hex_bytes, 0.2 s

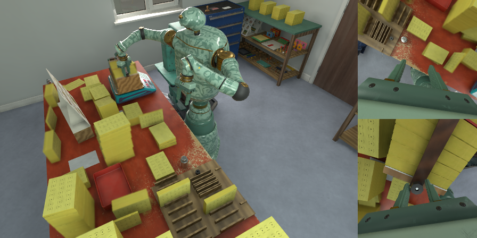R -441 877 1483, 0 100 0, 49 0 87, 39. L -11 746 955, -18 97 -17, -68 0 74, 58. Base. Camera 1156, -3 68 73, 100 4 0

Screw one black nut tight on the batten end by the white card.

8027F57F7800800800A5D800800800800800800787800800800
